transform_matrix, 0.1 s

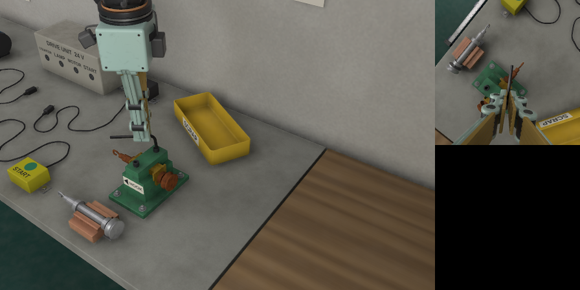R 598 539 941, 2 0 -100, -54 84 -1, 4. Camera 1135 33 1482, -45 64 -62, 82 58 1
matrix: -0.842 -0.539 0.016 0.598 -0.539 0.842 0.001 0.539 -0.014 -0.008 -1.000 0.941; gripper: 0.004

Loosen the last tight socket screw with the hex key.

matrix: -0.890 -0.456 0.005 0.595 -0.456 0.890 -0.006 0.540 -0.002 -0.008 -1.000 0.940; gripper: 0.000
